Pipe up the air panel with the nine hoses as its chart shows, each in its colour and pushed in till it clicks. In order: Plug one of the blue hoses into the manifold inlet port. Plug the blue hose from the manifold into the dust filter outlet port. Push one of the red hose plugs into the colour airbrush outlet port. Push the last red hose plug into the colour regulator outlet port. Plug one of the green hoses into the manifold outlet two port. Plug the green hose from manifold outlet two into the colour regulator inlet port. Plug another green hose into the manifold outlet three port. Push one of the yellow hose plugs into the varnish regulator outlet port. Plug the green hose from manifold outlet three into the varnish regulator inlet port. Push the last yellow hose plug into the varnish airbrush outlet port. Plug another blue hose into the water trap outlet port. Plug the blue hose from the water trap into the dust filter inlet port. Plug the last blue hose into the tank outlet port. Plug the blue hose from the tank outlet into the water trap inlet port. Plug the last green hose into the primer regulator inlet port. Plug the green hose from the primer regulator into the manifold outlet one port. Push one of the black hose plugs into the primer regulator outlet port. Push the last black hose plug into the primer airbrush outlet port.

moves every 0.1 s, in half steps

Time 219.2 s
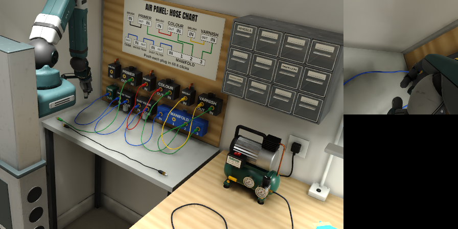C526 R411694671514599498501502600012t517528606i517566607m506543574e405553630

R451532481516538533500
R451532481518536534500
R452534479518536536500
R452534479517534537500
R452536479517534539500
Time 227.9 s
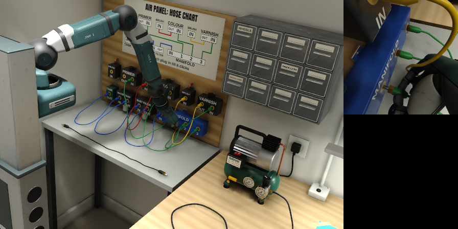C526 R516708653496574568569551449002t518534606i519558608m507544565e460579609

R503500503t502514493i503486492m500500499
R503500505500500502500t502516492i503484490
R505500505500502502500t503518491i504483489m500501498
R509498513500506506500t503520488i504481487
R513498520499510510500t504522487i505479486
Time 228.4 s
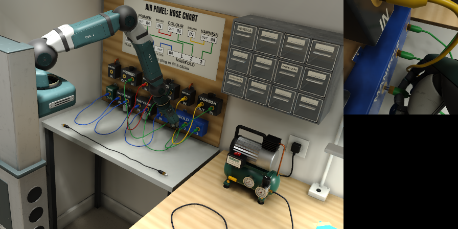C526 R517708654494574567566553447001t516535606i518557608m507545563e460580609

R516498525499512512500
R518498527499512512500t505521487
R516498525i505479485
R512498518500502502500
hold
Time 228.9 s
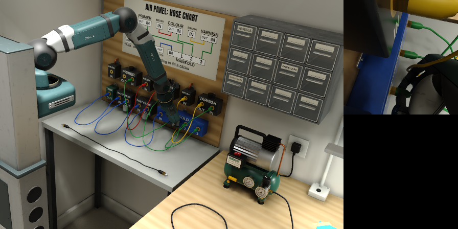C526 R518708656493574567557558442001t514536605i518558608m507545563e460581610

hold
R505500505
R499500496
R499500496500500500500t505515492i503484490m500499502
Rt503504498i501497497m500500506
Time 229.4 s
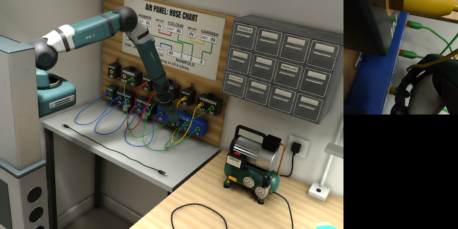C526 R518708656494574567557558442001t515536606i519558608m507545563e460580610

R500500500t502495501i499505499m500497508
Rt502493502i499507499m500499508
Rt502493503i498506500m500500506
Rt501497500i499504500
Rt500500499i500501501
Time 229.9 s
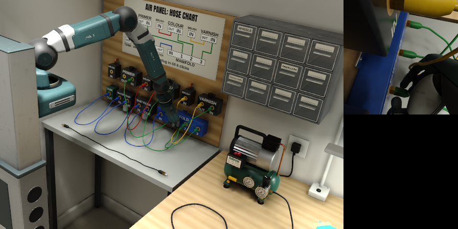C526 R517708656494574567557558441011t518529608i517565607m507544574e460580610

Ri500499500
hold
hold
R501480482500502500500t500499500i500501500
R497458462500506500500
R482438448500508500500
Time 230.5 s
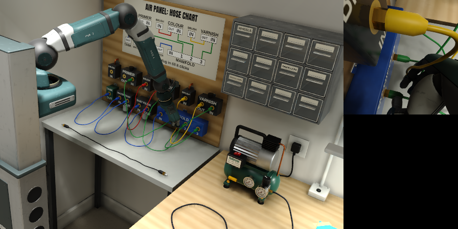C526 R517704652496574567555558440011t518529606i518565608m507544574e459576607

R466430440500508500500
R450434427500508500500
R443444415498506500500
R444458405495498497500
R452474403492488492500
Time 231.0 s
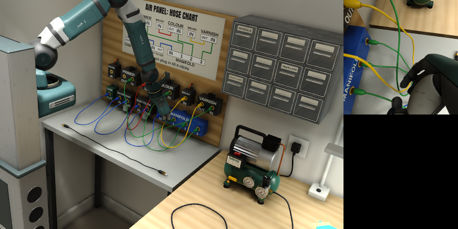C526 R506689633500574567553557437011t518529607i518565608m507544574e451555595

R474496417487472484500
R496512435482458481500
R508522446478454480500
R511522449477454478500
R509522451475454477500
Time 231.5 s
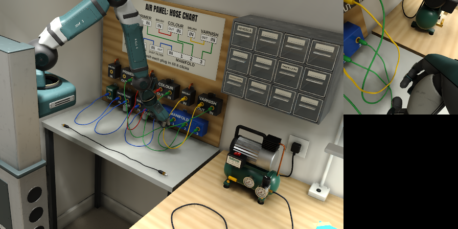C526 R502690613493584554579537452011t518529607i518565608m507544574e454554587

R509522451474454479500
R508522453472456480500
R508522454472456480500
R508522454470458480500
R506522454468458479500
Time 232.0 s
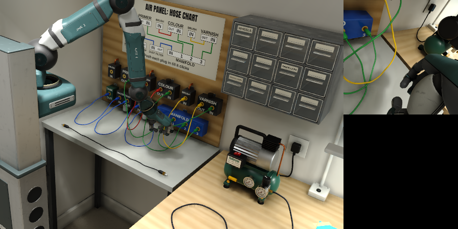C526 R505697598494597524599509488011t518529607i518565608m507544574e459559582

R505522456468458479500
R505522456466460481500
R505522456466462481500
R503522455463462482500
R505522456461462482500
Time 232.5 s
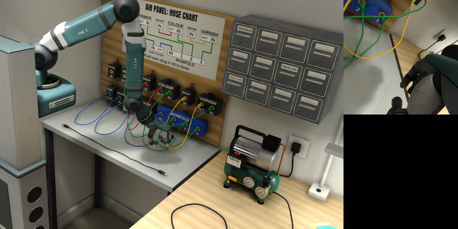C526 R506703585509599492596493526011t518529607i518565608m507544574e464565577

R505524456461464482500
R503526457461464484500
R503526457458466485500
R505530458460468486500
R504536462462472486500
